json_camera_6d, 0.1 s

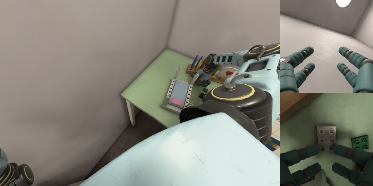R 432 -73 804, 0 54 84, 59 68 -44, 19, tips 19 -17 109, 19 18 109, -19 17 109, -19 -17 109. L -315 84 147, 15 -74 -66, 81 -30 51, 46, tips 19 31 131, 19 -32 131, -19 -31 131, -19 31 131. Base. Head -34 57. Camera 659, 0 -54 -84
{"right": {"position": [0.432, -0.073, 0.804], "rotation": [0.807, -0.494, 0.323, 0.590, 0.679, -0.436], "gripper": 0.019, "thumb": [0.019, -0.017, 0.109], "index": [0.019, 0.018, 0.109], "middle": [-0.019, 0.017, 0.109], "ring": [-0.019, -0.017, 0.109]}, "left": {"position": [-0.315, 0.084, 0.147], "rotation": [0.572, 0.605, -0.553, 0.807, -0.296, 0.511], "gripper": 0.046, "thumb": [0.019, 0.031, 0.131], "index": [0.019, -0.032, 0.131], "middle": [-0.019, -0.031, 0.131], "ring": [-0.019, 0.031, 0.131]}, "base": [0.000, 0.000, 0.000], "head": [-0.602, 1.000]}

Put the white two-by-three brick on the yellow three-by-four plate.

{"right": {"position": [0.433, -0.069, 0.809], "rotation": [0.808, -0.494, 0.322, 0.590, 0.678, -0.438], "gripper": 0.019, "thumb": [0.019, -0.018, 0.109], "index": [0.019, 0.018, 0.109], "middle": [-0.019, 0.018, 0.109], "ring": [-0.019, -0.017, 0.109]}, "left": {"position": [-0.315, 0.083, 0.147], "rotation": [0.572, 0.606, -0.553, 0.807, -0.296, 0.510], "gripper": 0.046, "thumb": [0.019, 0.032, 0.130], "index": [0.019, -0.032, 0.131], "middle": [-0.019, -0.032, 0.131], "ring": [-0.019, 0.031, 0.132]}, "base": [0.000, 0.000, 0.000], "head": [-0.601, 1.000]}
